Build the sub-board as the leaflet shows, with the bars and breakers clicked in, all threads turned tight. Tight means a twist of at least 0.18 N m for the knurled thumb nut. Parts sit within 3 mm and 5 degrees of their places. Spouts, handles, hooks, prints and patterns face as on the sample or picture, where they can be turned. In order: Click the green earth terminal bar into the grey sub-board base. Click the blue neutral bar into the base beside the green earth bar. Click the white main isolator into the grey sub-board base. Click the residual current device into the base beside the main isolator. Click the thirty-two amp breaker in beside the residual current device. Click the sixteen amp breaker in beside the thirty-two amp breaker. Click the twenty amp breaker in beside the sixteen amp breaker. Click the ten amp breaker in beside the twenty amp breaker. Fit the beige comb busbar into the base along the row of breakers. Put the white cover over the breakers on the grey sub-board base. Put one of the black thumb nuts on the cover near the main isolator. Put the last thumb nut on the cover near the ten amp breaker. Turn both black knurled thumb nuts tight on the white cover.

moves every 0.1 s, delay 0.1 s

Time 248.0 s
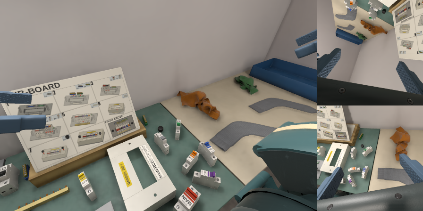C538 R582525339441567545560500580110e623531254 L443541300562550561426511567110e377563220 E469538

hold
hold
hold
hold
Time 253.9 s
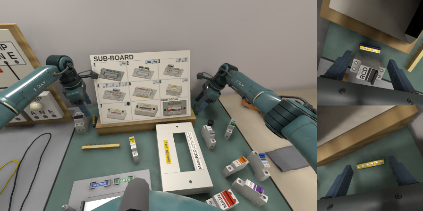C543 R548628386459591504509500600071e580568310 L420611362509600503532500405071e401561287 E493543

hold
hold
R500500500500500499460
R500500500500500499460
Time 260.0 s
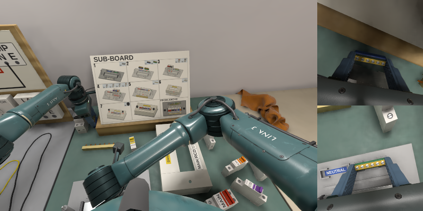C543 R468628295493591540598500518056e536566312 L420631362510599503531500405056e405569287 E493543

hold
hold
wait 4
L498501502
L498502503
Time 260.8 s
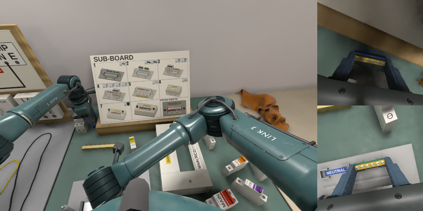C543 R469628295493591540598500518056e536566312 L419631363510599503531500405056e405568287 E493543

hold
hold
hold
R500513499 L498501501
R501508500496500499510
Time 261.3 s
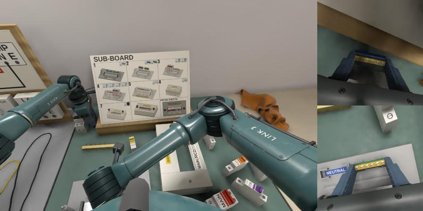C543 R469628295493592539598500518057e536566312 L419631363510599503531500405056e405568287 E493543

R501505500496500499508
R499500501
R499500501499500500500
hold
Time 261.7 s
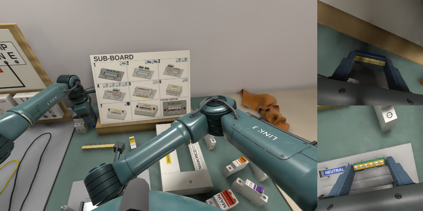C543 R469628295493593537598500518064e537566312 L420630363510599503531500405056e406568287 E493543

hold
hold
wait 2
R503489502499498499500 L501489500
R507477506498493499500 L501475500
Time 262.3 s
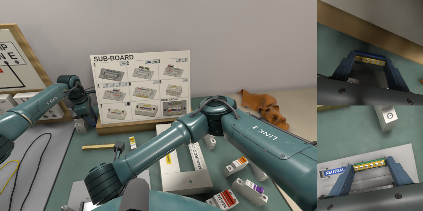C543 R470627295493593536598500519064e538565312 L420629362510599503531499405056e405568287 E493543

R517471516495482497500 L500458500
R527473524493472495497 L499450496501502501500
R533479528495465493500 L497452488505507503500
R535486526498462493500e552469506 L495462477509513506500
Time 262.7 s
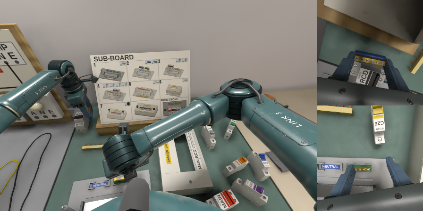C543 R479616304488596527585496552061e554553317 L419611361508600506527503404056e398562284 E493543

R534492522500461493500e547473501 L493477465512520509500
R533493520502463493500e542478497 L494488456513526511500
R533494517504463492500e538478495 L499498449511531512500
R533494514506462492500 L504503445509534513500
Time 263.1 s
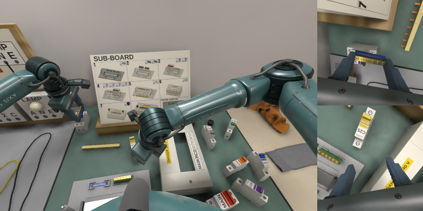C543 R493612312484596522545487588061e573543317 L417604344497597522491522403056e382561267 E493543

R534494510506461491500 L510508443504536512500
R533493506507461490500 L516511442500537511500
R533493502506461489500 L523513444496537509500
R532494499505462488500 L528514446493537507500
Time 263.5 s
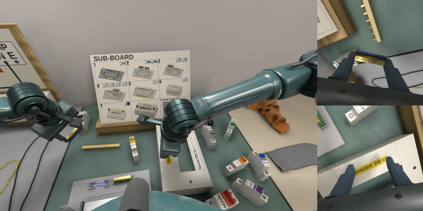C543 R507609315485596523490475596061e586535313 L424607321495596527441519422056e374559253 E493543

R532494494503462488500e523481487 L534515448490537505500
R531494490502461488500e523481486 L538516450487537503500
R530494486500461488500e520484486 L541520455485535501500
R530494482497462488500e518487486 L540524461485531500500
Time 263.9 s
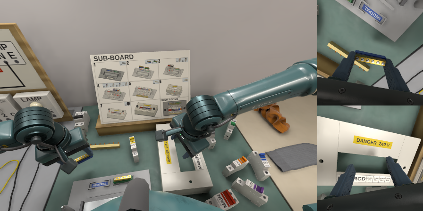C543 R521607311490598518432480570061e596528307 L441615299501600508406504465056e375562255 E493543

R529494478494462488500 L531526472488522500500
R528494474491462489500 L518525484493512500500
R527494470488463491500 L507517494497505499500
R526494467485464492500
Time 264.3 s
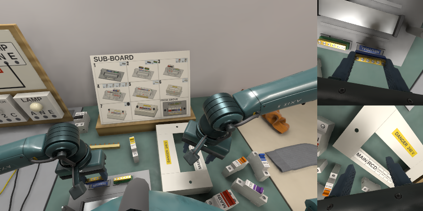C543 R532605301497600505405496532061e604525301 L448624293502600499402501481056e380569260 E493543

R525495464482464494500
R524496462479465495500
R522502462477469498500e506505495
R519510463476472499500e502510501
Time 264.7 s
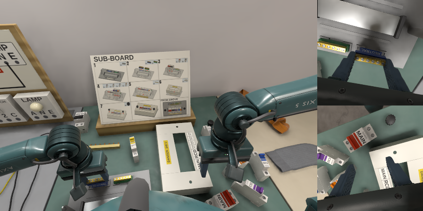C543 R542603286508597478401505483061e608525298 L448624293502600499402502481056e380569260 E493543

R514518472481480500500e498514505
R508522484489489500500e496515507
R503517494495496500500e495509506
R501508498
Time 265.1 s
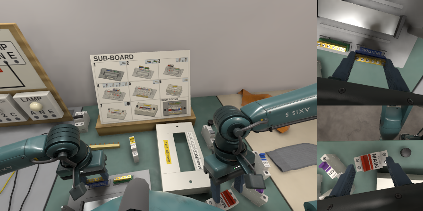C543 R546610278514591462407500464061e607530300 L448624293502600499402502481056e380568260 E493543

hold
hold
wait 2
L500500499
L501499499
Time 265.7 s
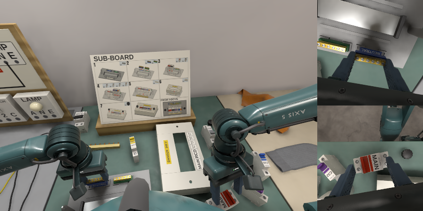C543 R546611278514591462407500464061e607530300 L448624293502600499402502481056e380568260 E493543

hold
hold
hold
R500509499 L501506501502500500500
R500518499e501516502 L501512501504500500500
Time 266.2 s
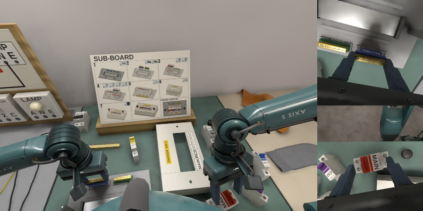C543 R546612278514591462407500464061e607531300 L449624293502600500402502481056e380569260 E493543

R501521499e501522501 L500512500504500500500
R501518500500500500460 L499507500
R500512500501500500460 L498503497
R500506500500499500460 L497503496499500500500
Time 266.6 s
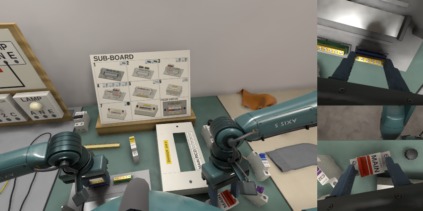C543 R546619278514591462407500464050e606538301 L448627293502600503402503481056e380570258 E493543

R500502500500500500460 L498504497495500500500
R500502500500500500490 L500506500490500501500
R500502500500500501490 L500509501490501502500
R500502500500500500490 L500512501493501501500
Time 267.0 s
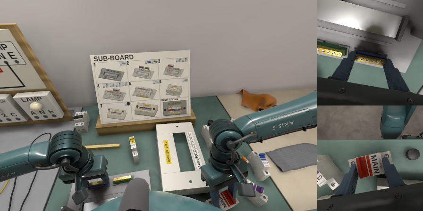C543 R546619278515591462407500464047e606538301 L448629292501600494402500481056e381571261 E493543

L500515500
L499518500499500500500
hold
hold
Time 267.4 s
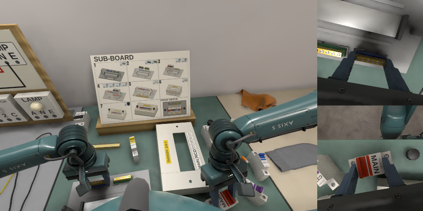C543 R546619278514592463407500464047e606538302 L448629293501600490402499482056e382571262 E493543

hold
L500513500
L500508500500500500510
L500505501500501500508
L501501501
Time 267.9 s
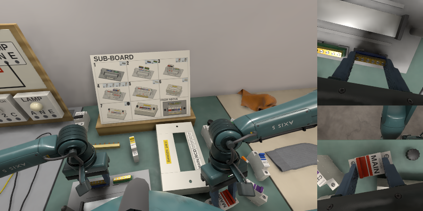C543 R546619278515591462407500464047e606538301 L448629293501600491402499482063e382571262 E493543

L499500501500500500500
hold
L500500501
hold
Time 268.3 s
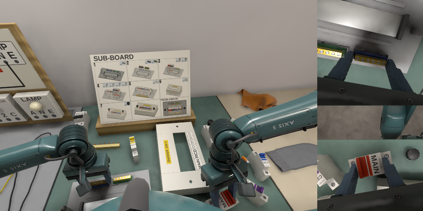C543 R546619278514591462407500464047e606538301 L448629293501600490402499482064e382571262 E493543

hold
hold
R500490500 L499488503501498500500
R500477500 L496474508503495501500
R499462500 L489462521510487502500e492480502
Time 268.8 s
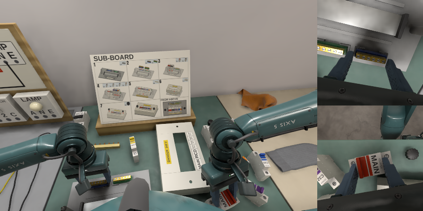C543 R546615278515591462407500464047e607536300 L448624294501600492402499479064e382569262 E493543

R497455502501501501500 L482458535516478502497
R489460511507505502500 L476460547519471501500
R479471522514510504500e498479498 L473467553518466499500
R465483534520516506500e487481508 L470474557515463497500
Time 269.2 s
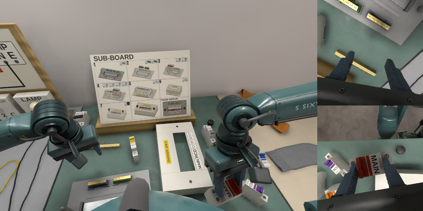C543 R542599282509595471404500471047e609527297 L438608312497599516418507444061e378561261 E493543

R454491543524522508500e480485515 L469478558512462495500
R446496544524527510500e470489521 L468481558507462494500
R442497541521529512500e464494524 L468482557502461495500
R438497534515531512500e457496527 L468482555496461497500
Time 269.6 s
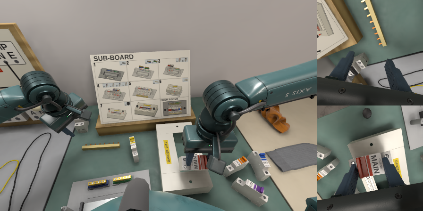C543 R518597300490599506401489510047e598522305 L423598338491597523467519407061e380559266 E493543

R437498526509532513500e452501526 L469484551492462500500
R437498515503531512500e449503523 L472490544489466503500
R440498506499530512500e451507519 L476496536488471506500
R440498495494530511500e450509516 L483504525490479507500
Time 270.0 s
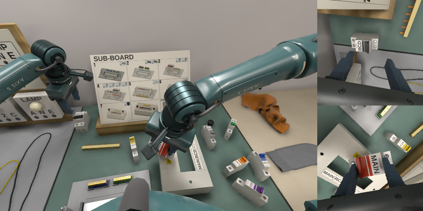C543 R496596305480597515415475546047e577523314 L413594353482598504508505400061e394555283 E493543

R438498485488531510500e448512513 L490513514493487506500
R438499475484530510500e446513508 L495514506497494503500
R440500467483529509500 L498508502499498501500
R445503460482527509500
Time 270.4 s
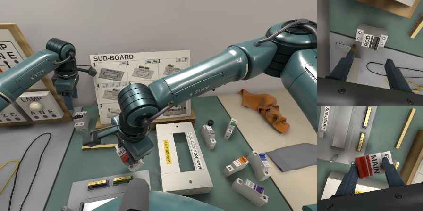C543 R471596296472596505446480582047e555528318 L410598357478597494521499402061e401554289 E493543

R449507456482525508500
R456515456484521508500
R462523459487518507500
R474527470491512505500
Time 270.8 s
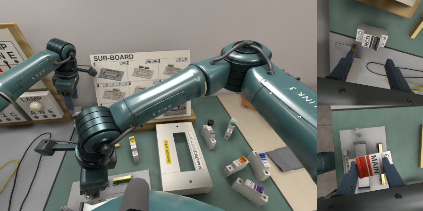C543 R453601279463593494476497597047e539538317 L410598357478597495521499402061e401554289 E493543

R487527484495506503500
R496519494
R499509498499501501500
hold
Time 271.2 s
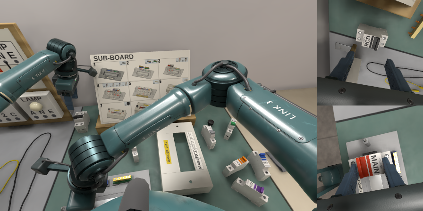C543 R449609274460591491481501598047e535545316 L410598357478597495521499402061e401554289 E493543

hold
R500505499 L500512500
R499511497 L500525500
R498514497 L500538500
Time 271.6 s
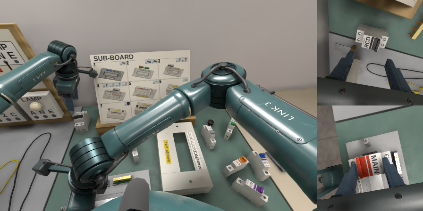C543 R449612274460591491482501598047e534547315 L410603357478597494521499402061e401556288 E493543

R499514499 L501543501
R501514499 L501539500
R502514500 L500529500500500500460
R501514499 L500516500501500500460
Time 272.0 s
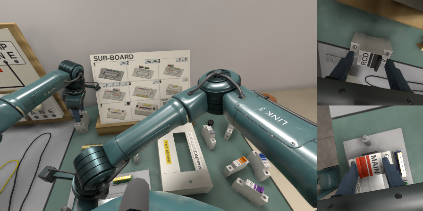C543 R448616273459591491481501598047e534550315 L410618357477597494521499402058e403562288 E493543

R502519499 L500507500501500500460
R502520499 L499502500500500500460
L499502501500500500490
L499502501500500500490
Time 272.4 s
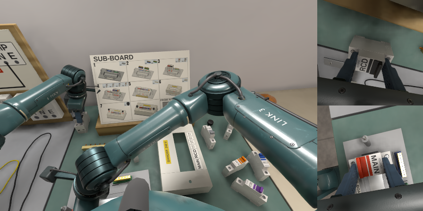C543 R448617274458590492481501598047e534551315 L410620358477597495521500402047e403563288 E493543

L499502501500500500490
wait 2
R501513499
R500509499500500498512e496499499
R500505499
R499501499
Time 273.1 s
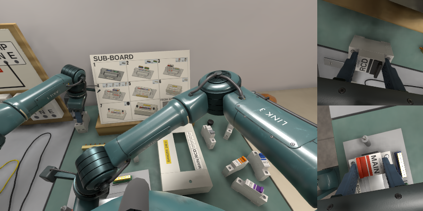C543 R449617273459591491481501598057e533550315 L410620358477597495521500402047e403563288 E493543

R498498501
R499498501
hold
hold
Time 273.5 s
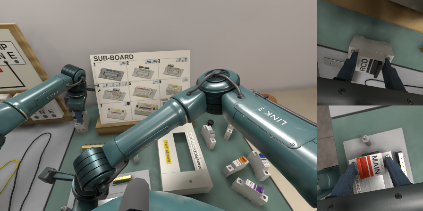C543 R448617273460591492481501598059e533549315 L410620358477597495521500402047e403563288 E493543

hold
hold
R500488501 L499491495502501499500
R501476502 L499480489505501498500
R506466509502499499500 L501473479509502497500
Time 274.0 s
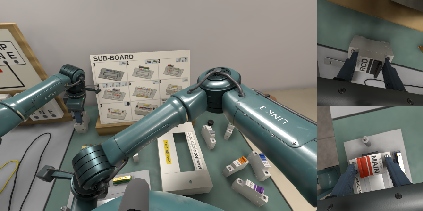C543 R448612273460591492482501598059e534547315 L410616355479598499520503402047e399562284 E493543

R514463517503498498503 L504474469511503496500
R525468531506497497500 L506477463511504496500
R535477542509496496500 L509481461510504496500
R543487547511495495500 L513485460508504497500
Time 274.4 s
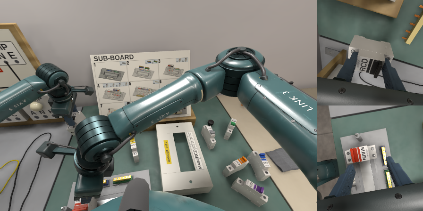C543 R458599285463593498477493597062e545536318 L413607342484597515515518403047e384562269 E493543

R548494547511495494500 L517486460506504497500
R551500544511495493500e546484499 L521486462504504498500
R554502541512494492500e546485496 L524486463501504499500
R557504536511494492500e546487492 L528487465498504500500
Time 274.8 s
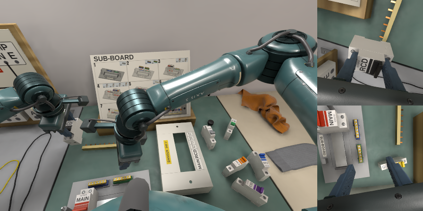C543 R478598304471595511469479593062e564530318 L421602326487597523510524403047e377561260 E493543

R560505530510494493500e549491488 L531488467495503500500
R562505522507493493500 L534487471493503501500
R564505515504492493500 L536486473492503503500e517495528
R565506508501492493500 L538487476490502505500e521484537
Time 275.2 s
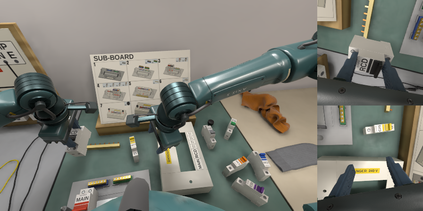C543 R507600315479596519456473586062e587527312 L437596312486598513505514401047e381561266 E493543

R565506501499492494500 L538486479489502506500e524474541
R565506492495492495500 L533488483490502507500e526476538
R564505486492492496500 L526490488492501507500e525480531
R562506480490492498500 L515494493495500504500e517489518
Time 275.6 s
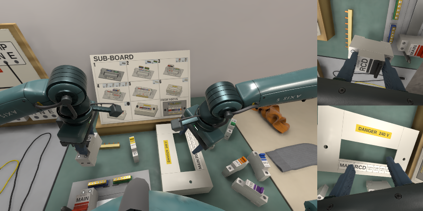C543 R533603312483598510444482581062e611528296 L449592306477597501503501400047e391552281 E493543

R560505476488491500500 L506497498e507494507
R558505471485492501500 Le501499501
R553504470485492503500
R541504474487494503500
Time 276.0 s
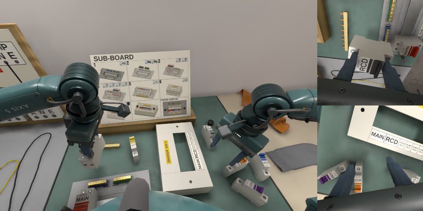C543 R556604301480597489436495576062e628535271 L450591306477597500503500400047e392550283 E493543

R528502481491496503500
R514501490495498501500
R505500497498499500500
hold
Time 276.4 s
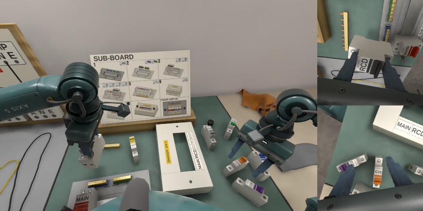C543 R561605297479596483434499575062e632539262 L450591306477597500503500400047e392551283 E493543

hold
B499500501
B494495506
B484487516
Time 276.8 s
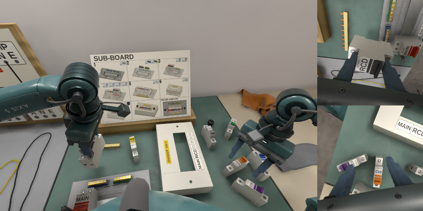C543 R561605297479596482433499575062e632538262 L450591306477597500503500400047e393550283 E493543

B473478528
B464472536
R501500498 B461469540
B463470538
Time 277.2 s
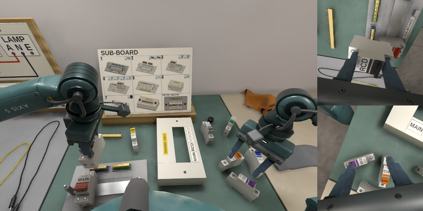C543 R561605297479596482433499575062e630539262 L450591306477597500503501400047e391551287 E493543

B469474532
B478482522
B490492511
hold
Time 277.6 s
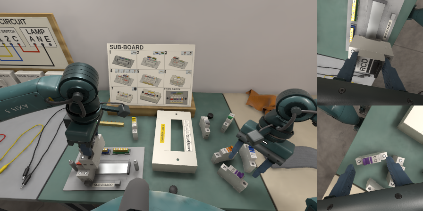C543 R561605297479596483433499575062e631539262 L450591306477597500503501400047e392551283 E493543

hold
hold
hold
hold
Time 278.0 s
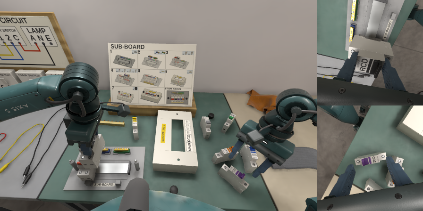C543 R561605297479596482433499575062e631539262 L450591306477597500503501400047e392551283 E493543

hold
L500509500e498498499
L501520500e498496499
L500532500e498494499
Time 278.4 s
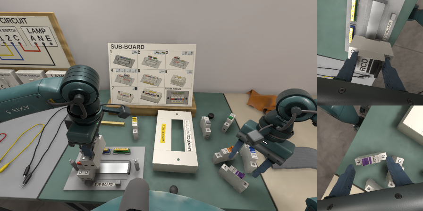C543 R561605297479596482433499575062e632539262 L450595306477597500503501400047e392550283 E493543

L500538500e498503498
L500535500e500510498
L501525500
L501512500
